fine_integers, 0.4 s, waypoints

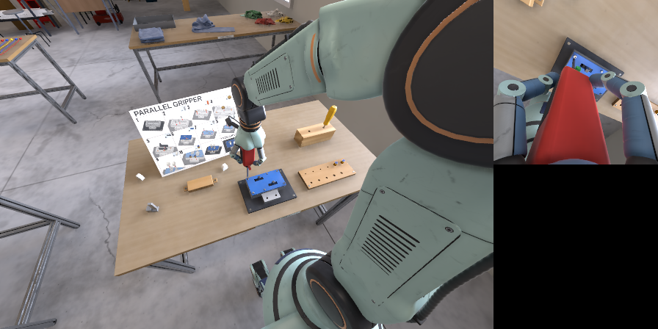R 378 61 195, 0 0 -100, 0 -100 0, 42, tips 0 -33 146, 24 15 146, -22 14 146. Base. Camera 42 186 658, 55 -19 -81, -32 -95 0
37842,6125,19522,-31380,44,64,4226,0,-3258,14600,2439,1476,14558,-2250,1362,14565,0,0,0

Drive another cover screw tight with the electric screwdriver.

37875,6061,19381,-31338,46,60,2741,0,876,12155,-1761,-1524,10858,1650,-1337,10965,23,-14,0
